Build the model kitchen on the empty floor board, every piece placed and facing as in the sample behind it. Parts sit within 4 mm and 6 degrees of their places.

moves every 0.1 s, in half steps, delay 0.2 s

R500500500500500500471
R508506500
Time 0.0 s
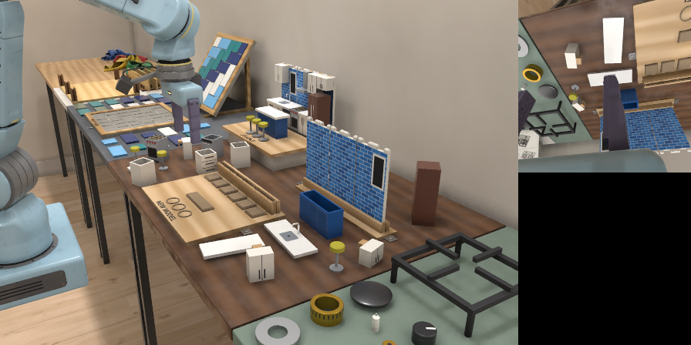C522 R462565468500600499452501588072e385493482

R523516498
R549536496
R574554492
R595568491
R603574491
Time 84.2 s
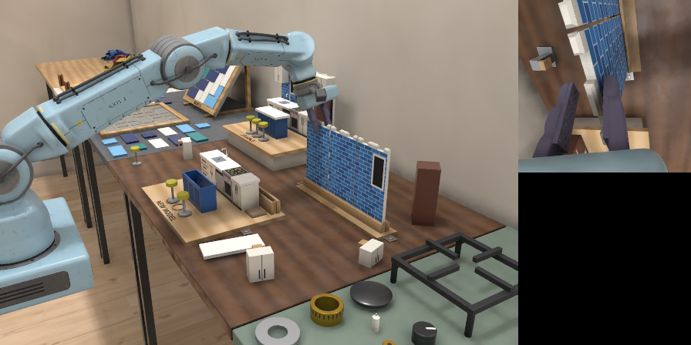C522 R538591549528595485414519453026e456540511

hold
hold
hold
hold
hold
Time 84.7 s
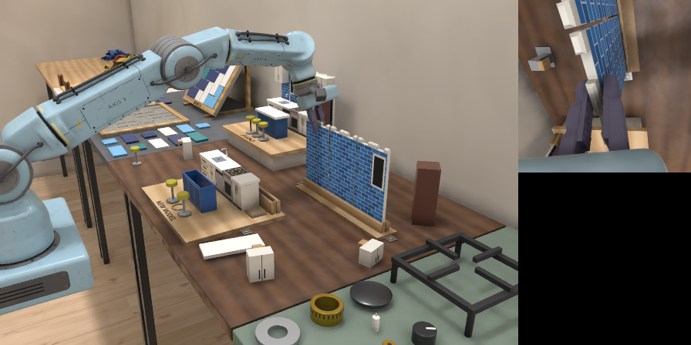C522 R538591549527595485414518453011e457540511

R505492503
R503482503
R495476497500500502500
R484474490496500507500
R482472489
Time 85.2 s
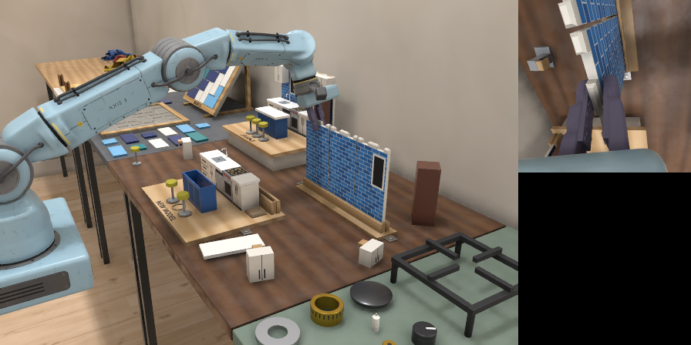C522 R538590549526595484413516453010e457541511

R482468491
R479466495
R473474499
R443482504497500503500
R409484508496500507500
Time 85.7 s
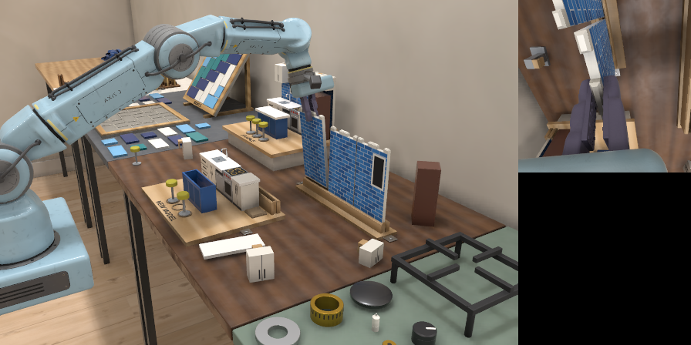C522 R533583546523596483413513453008e454533509

R382482511496500509500
R369484512496500509500
R369484510496500509500
R385486508496500509500
R424500508496500507500
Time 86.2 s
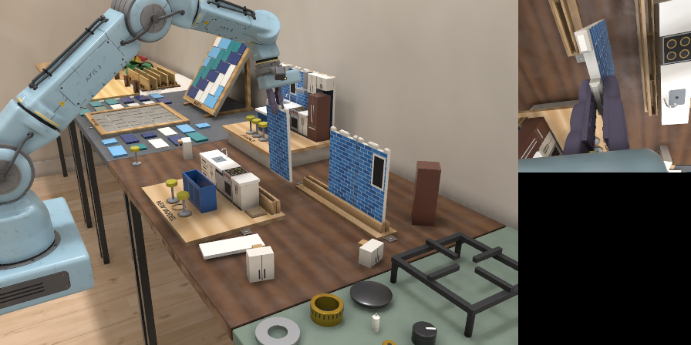C522 R508579549518596480412506452008e439512506

R460514504
R485514502
R496504501500500502500
hold
hold
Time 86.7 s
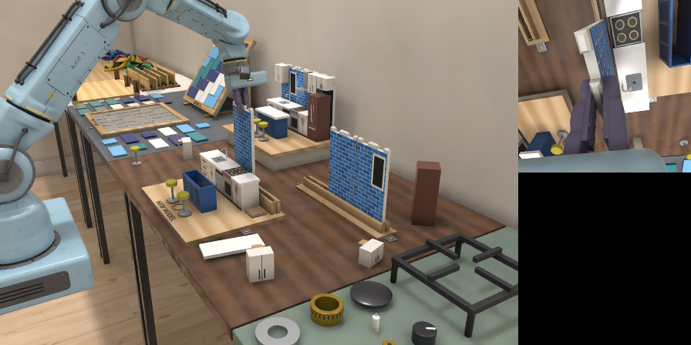C522 R489579550513597477412501452008e430504505

hold
hold
R500502498
R502506499
R502510499
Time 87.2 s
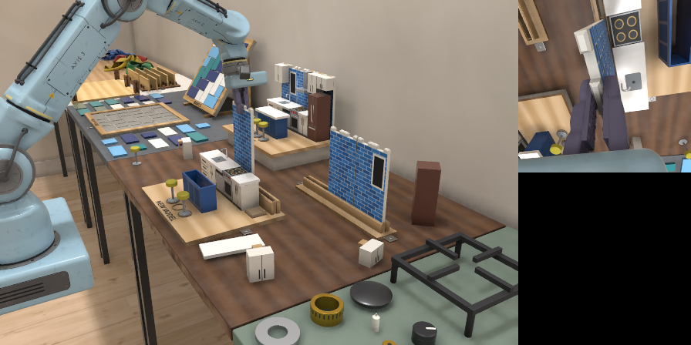C522 R489579551513597477412500452008e431504505

R502510500
R500510500
R498510500
R498512500
R500512500
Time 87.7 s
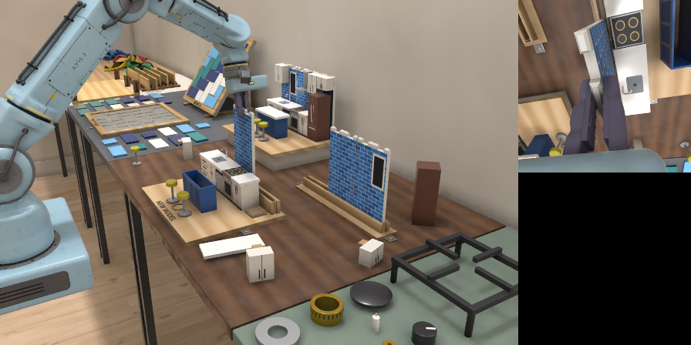C522 R490582550513597477412500452008e431505505

R500512500
R500512500
R500510500500502502500
R500510500
R500510500
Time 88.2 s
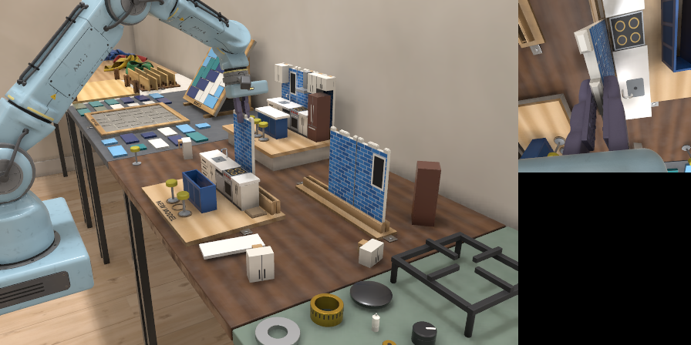C522 R490585550512597477412500452008e432506506

R498510500
R500510500
R500510500
R500512500
R500512500
